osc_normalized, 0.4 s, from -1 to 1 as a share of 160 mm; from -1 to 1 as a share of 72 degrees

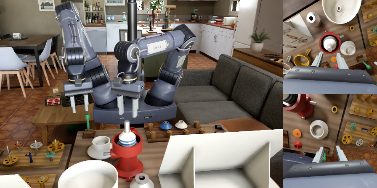R 362 -261 203, 0 0 -100, 27 -96 0, 40. L 508 -69 244, 0 -1 -100, -50 -86 1, 45. Base. Camera 1280 -121 614, -93 12 -36, 13 99 0

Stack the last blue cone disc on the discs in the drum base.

[-0.002, 0.002, 0.001, 0.000, 0.000, 0.000, 0.26, -0.399, 0.319, -0.118, -0.001, -0.003, -0.063, 0.18, 0.000, 0.000, 0.000]
